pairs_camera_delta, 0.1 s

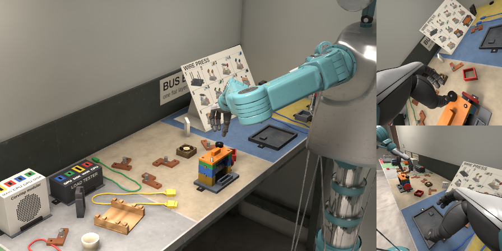R 442 -132 2113, -10 98 -15, -99 -8 13, 72, tips 15 3 124, 24 90 126, 7 90 125. L 114 16 1840, -1 90 44, 46 40 -79, 31, tips 16 -24 124, 24 -70 126, 7 -70 126. Base. Camera 1002, 1 -90 -44

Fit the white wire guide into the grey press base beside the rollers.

R: grip=+1 thumb thumb_x=+0 thumb_y=+0 thumb_z=+0 index index_x=+0 index_y=+1 index_z=+0 middle middle_x=+0 middle_y=+0 middle_z=+0 | L: position x=+0 y=+0 z=+0 grip=-1 thumb thumb_x=+0 thumb_y=+0 thumb_z=+0 index index_x=+0 index_y=+0 index_z=+0 middle middle_x=+0 middle_y=+0 middle_z=+0 | base forward=+3 left=+0 turn_left=-0.6
